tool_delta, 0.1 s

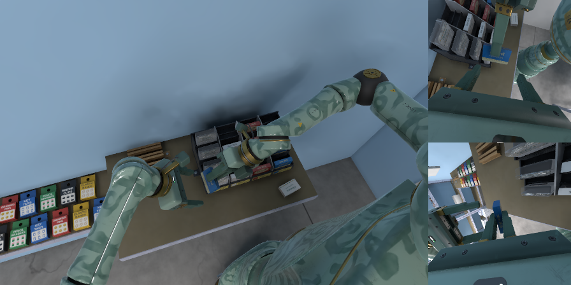R 16 700 279, -67 72 -20, 67 70 27, 13. L -38 687 242, 56 81 20, 31 2 -95, 80. Base. Camera 869, 2 87 48, 100 -3 0

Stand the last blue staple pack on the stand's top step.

R523530471487497471497 L468518467499463500500 B500500500
